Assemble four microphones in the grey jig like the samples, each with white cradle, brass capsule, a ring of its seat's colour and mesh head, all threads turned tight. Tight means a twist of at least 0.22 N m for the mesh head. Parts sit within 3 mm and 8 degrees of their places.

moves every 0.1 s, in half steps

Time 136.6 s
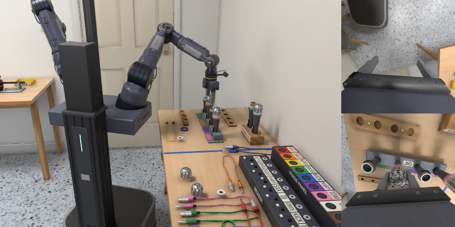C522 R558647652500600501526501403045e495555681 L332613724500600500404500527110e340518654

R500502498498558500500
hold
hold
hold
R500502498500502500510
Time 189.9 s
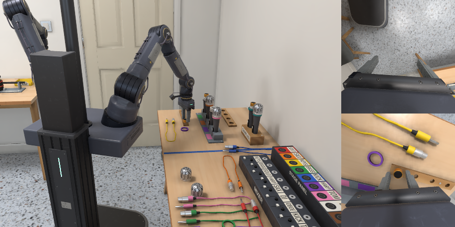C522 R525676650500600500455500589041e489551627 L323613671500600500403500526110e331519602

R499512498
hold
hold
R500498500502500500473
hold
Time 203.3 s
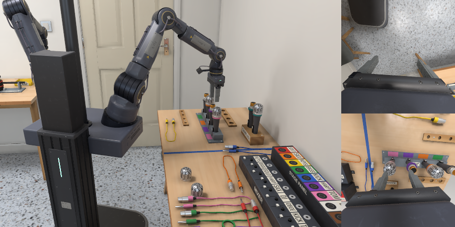C522 R558631612500600501479499598058e495529596 L323613671500600500403500526110e331519602

R493522385498532500500
R492524387500530500500
R492524389500530500500
R492526387500530500500
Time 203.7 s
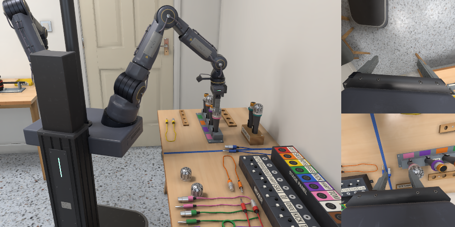C522 R557636588500600500501500600058e497527588 L323612671500600500403500526110e331519602

R492524387500530500500
R494524389500530500500e525510481
R492524387500532500500
R494524389500530500500
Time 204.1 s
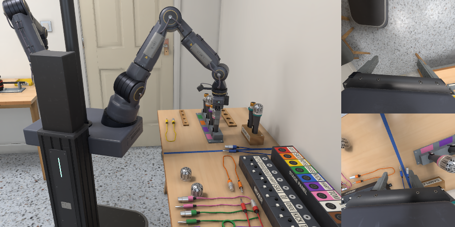C522 R556641565500600501524499597058e502529583 L323613671500600500403500526110e331519602

R492524389500530500500
R492526387498530500500
R492524389498530500500
R494524389500530500500
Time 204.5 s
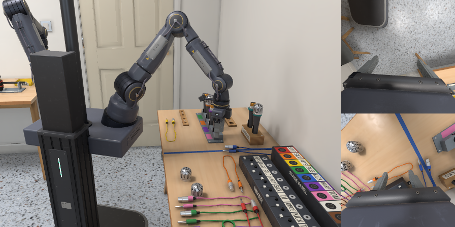C522 R555646542500600500544500590058e511533577 L323612671500600500403500526110e331519602

R492524387500532500500
R493524391500530500500
R492524387500530500500
R492526387500530500500e551556453
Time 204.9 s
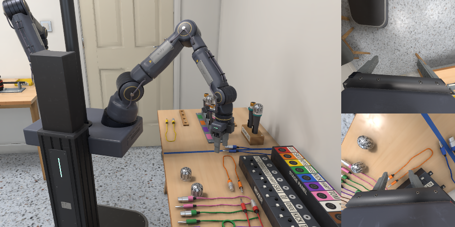C522 R553652519500600501563500578058e521542568 L323612671500600500403500526110e331519602

R492524389500530500500
R494524389498530500500
R492524387498532500500
R492526387500532500500
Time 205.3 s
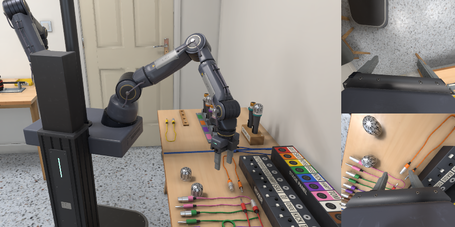C522 R552657495499600500579500562058e530555556 L323612671500600500403500526110e331519602

R491524391500530500500
R492524387498530500500
R494524389499530498500
R491524391500530498500
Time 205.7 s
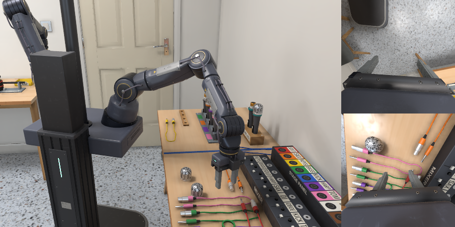C522 R551663472500600500590500543058e533568539 L323612671500600500403500526110e331519602

R491526391500530500500e490576415
R492528395498530500500e482578413
R494530404498528500500e471572417
R495530429499522498500e472558436
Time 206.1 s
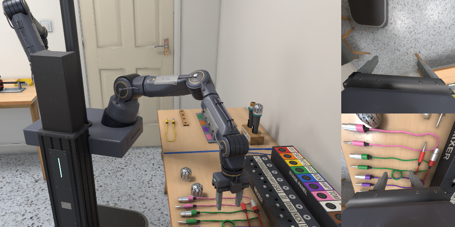C522 R549669450499600501597501523058e529584521 L323612671500600500403500526110e331519602

R497526460499512498500
R499514485
R501504496498502500500
hold
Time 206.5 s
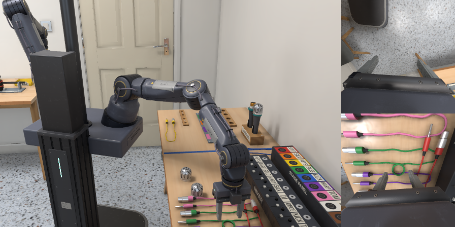C522 R549673445500600500599500517058e526589516 L323612671500600500403500526110e331519602

R500498502500500500500
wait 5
R500498502
hold
hold
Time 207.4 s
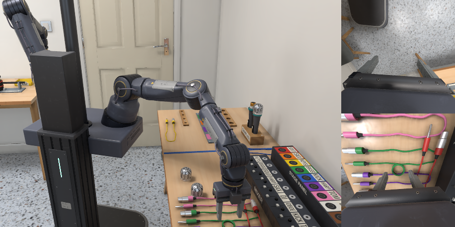C522 R549672445500600500599500517058e526589516 L323612671500600500403500526110e331519602

hold
R498492500
R498486500
R498492500
R500506500
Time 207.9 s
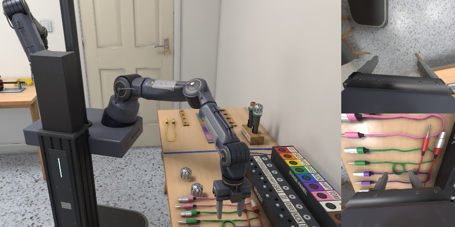C522 R549671445500600500599500517058e526588516 L323612671500600500403500526110e331519602

hold
hold
hold
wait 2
R498508501
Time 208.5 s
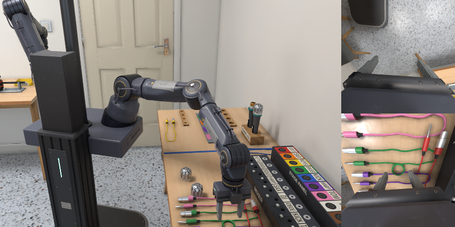C522 R549672445500600500599500517058e526589516 L323612671500600500403500526110e331519602

R498518501
R498530501
R500536502
R500534502
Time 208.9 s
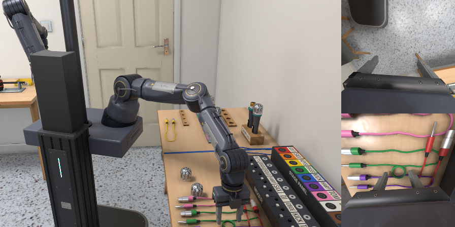C522 R549678445500600500599500517058e526593515 L323612671500600500403500526110e331519602

R500524502
R498510500
R498502500
hold
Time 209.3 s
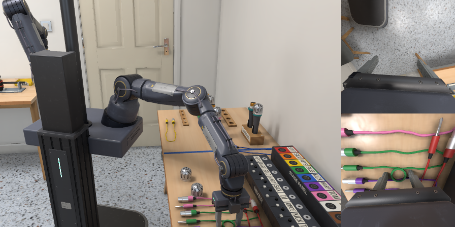C522 R549681445500600500599500517058e526595514 L323612671500600500403500526110e331519602

R500498502500500500473
hold
hold
hold
hold
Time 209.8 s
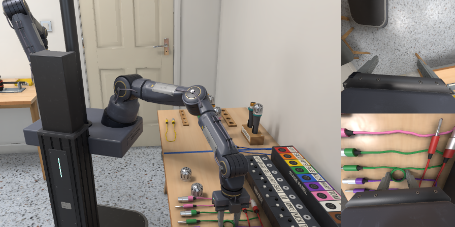C522 R549681445500600500599500517042e526595514 L323612671500600500403500526110e331519602

hold
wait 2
R500482500
R499464506500496500500
R500438525500492500500
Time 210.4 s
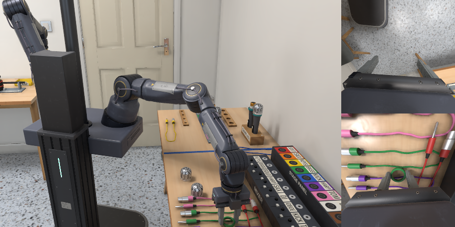C522 R549677446500600500598500519042e526592515 L323612671500600500403500526110e331519602

R500426549500488500500
R502430577500486500500e531420577
R501446597500484500500
R503462608500484500500
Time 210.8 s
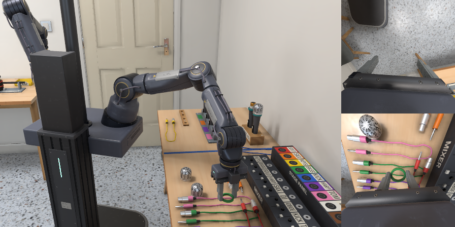C522 R550664463501600500596499529042e532576530 L323612671500600500403500526110e331518602

R503472608500484502500
R502476612501484502500
R502476612502484500500
R502474610500486500500e488442584
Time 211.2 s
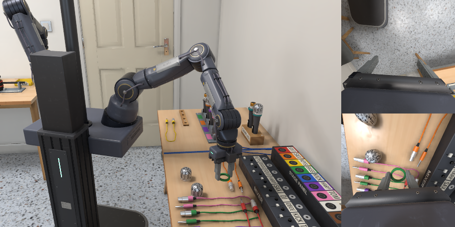C522 R550659486500600500592500540042e532561548 L323612671500600500403500526110e331518602

R502474610500486500500
R502476610502486500500
R502476612502484500500
R502476610500484502500
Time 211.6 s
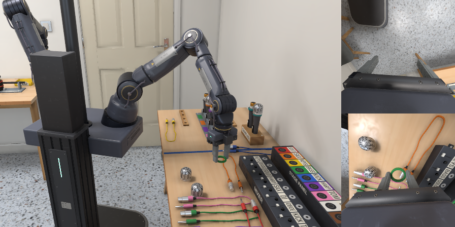C522 R551654509500600500587500549042e526549564 L323612671500600500403500526110e331519602

R503476608500484500500
R503476608500484500500
R504476612502484500500e453458557
R502476610502486500500
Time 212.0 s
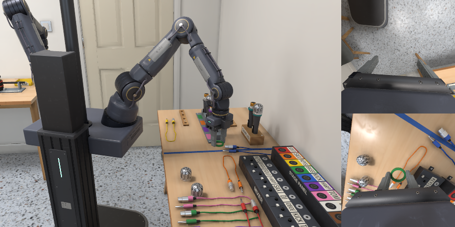C522 R552649532500600500581500559042e517539576 L323612671500600500403500526110e331519602

R503476608500486500500
R503474608500484500500
R503476608500484500500
R504476610502484500500
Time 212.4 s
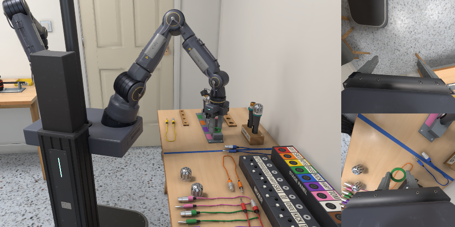C522 R552644555500600500574500567042e506532584 L323612671500600500403500526110e331519602

R504476612502484500500e457486543
R503476608500486500500e461490544
R503476608500484500500e463494541
R504476610500484500500
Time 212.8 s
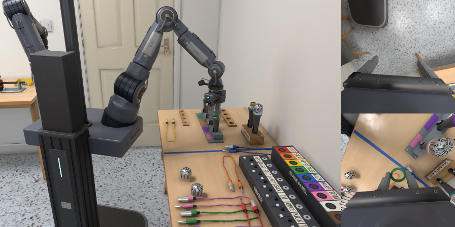C522 R553639578500600500566500575042e497529593 L323613671500600500403500526110e331518602

R503476608500484500500
R502476610502484500500
R503476608502486500500
R503476608502486500500
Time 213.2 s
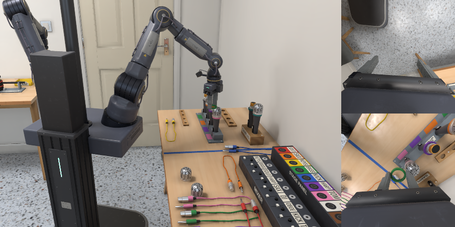C522 R554634601500600500557500582042e491529601 L323612671500600500403500526110e331519602

R504476610500484500500
R503476608500484500500
R504476610502484500500e485522544
R502476610502484500500
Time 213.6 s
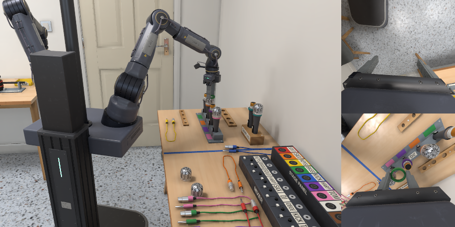C522 R555629625500600500548500588042e487533609 L323612671500600500403500526110e331519602

R503476606500484500500
R503476606500484500500
R503476608502486499500
R504476610502486499500
